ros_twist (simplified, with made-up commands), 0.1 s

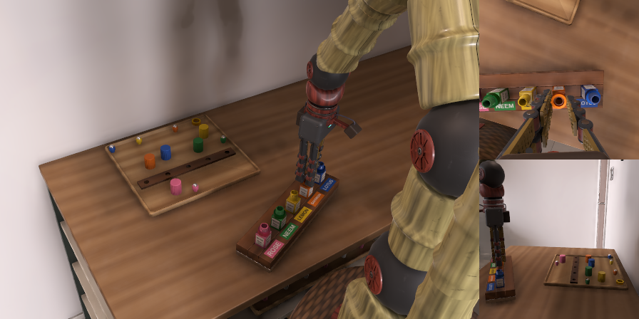R 366 -292 108, 1 0 -100, 8 -100 0, 25. Base. Camera -36 504 878, 47 -61 -65, -77 -63 4

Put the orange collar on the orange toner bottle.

twist: {linear: {x: 0.002, y: 0.001, z: -0.024}, angular: {x: 0.00, y: 0.00, z: 0.00}}
gripper: {position: 0.020}
cmd_vel: {linear: {x: 0.000, y: 0.000}, angular: {z: 0.00}}
